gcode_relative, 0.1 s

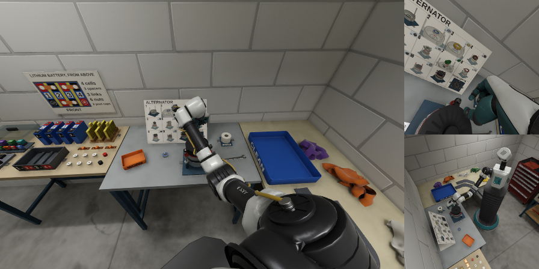R 574 -417 224, -1 0 -100, 69 -73 -1, 8, tips 15 30 124, 15 63 125, 6 44 74, -10 40 66, -21 39 60. Base. Head -37 41. Camera 60 -55 733, 60 -45 -66, -60 -80 0

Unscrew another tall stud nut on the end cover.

G91 G1 X3.7 Y0.6 Z-4.1 A0.2 B-0.1 C-4.2 S8.7
